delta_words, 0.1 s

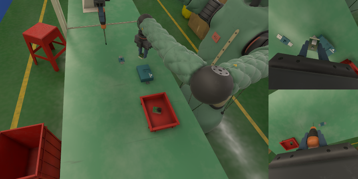R -147 369 723, -2 100 0, -13 -1 99, 29. L 69 619 757, 0 100 0, 71 0 -70, 31. Camera 718, 2 79 61, 100 -2 0

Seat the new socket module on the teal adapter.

R right 0 tipaway 0 close 29 L right 9 down 4 near 26 cw 9 close 10
